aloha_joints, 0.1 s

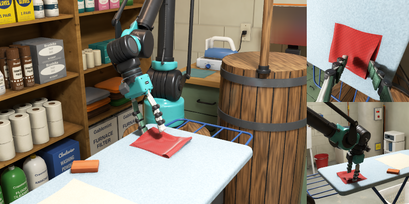R joints -57 -9 125 23 84 11, 330 330 916, -28 30 -91, 64 -65 -41, 55. Camera 526 1386 1374, -18 -93 -33, -98 19 -2
[-0.995, -0.162, 2.190, 0.410, 1.473, 0.195, 0.47]

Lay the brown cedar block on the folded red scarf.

[-1.003, -0.188, 2.133, 0.382, 1.472, 0.204, 0.65]
